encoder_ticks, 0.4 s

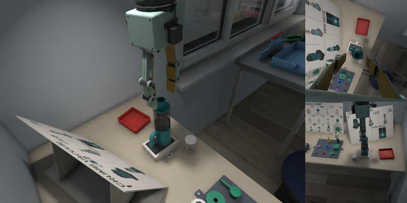R joints 35 47 70 0 63 -137, 802 -541 270, -1 1 -100, -98 -21 0, 86. Torso joints 150. Camera 1076 -194 608, -43 -64 -64, -79 61 -8
2447,2585,2848,2050,2764,486,86,150

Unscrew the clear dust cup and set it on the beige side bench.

2453,2615,2869,2045,2711,846,86,150
